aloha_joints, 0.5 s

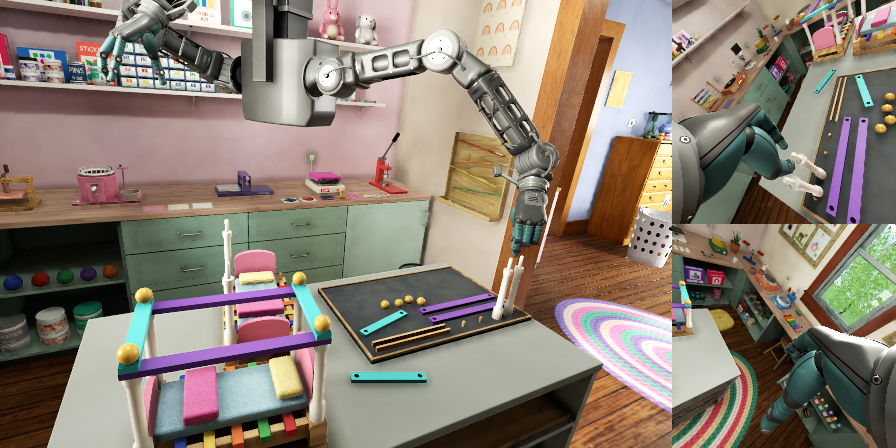R joints 112 15 -91 92 -105 86 -102, 544 49 517, 0 0 -100, 100 0 0, 96, tips 15 -12 123, 21 106 124, 4 106 125, -13 107 122. L joints 6 108 -97 65 53 48 63, 118 839 197, 0 0 -100, -97 -25 0, 9, tips 15 -30 124, 15 -64 125, 6 -44 74, -10 -40 66. Torso joints 603. Base. Camera 1006 909 507, -79 -51 -34, -56 82 6
[0.111, 1.893, -1.700, 1.143, 0.926, 0.840, 1.105, 0.10, 0.015, -0.030, 0.124, 0.015, -0.064, 0.125, 0.006, -0.044, 0.074, -0.010, -0.040, 0.066, 1.958, 0.261, -1.588, 1.611, -1.824, 1.498, -1.781, 1.00, 0.015, -0.012, 0.123, 0.021, 0.106, 0.124, 0.004, 0.106, 0.125, -0.013, 0.107, 0.122, 0.603, 0.000, 0.000, 0.000]

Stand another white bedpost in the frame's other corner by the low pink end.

[0.244, 1.900, -1.762, 1.146, 0.838, 0.806, 1.137, 0.10, 0.015, -0.030, 0.125, 0.015, -0.064, 0.125, 0.006, -0.044, 0.075, -0.010, -0.040, 0.066, 1.957, 0.261, -1.588, 1.612, -1.824, 1.498, -1.780, 1.00, 0.015, -0.012, 0.123, 0.021, 0.106, 0.124, 0.004, 0.106, 0.125, -0.013, 0.107, 0.122, 0.603, 0.000, 0.000, 0.000]
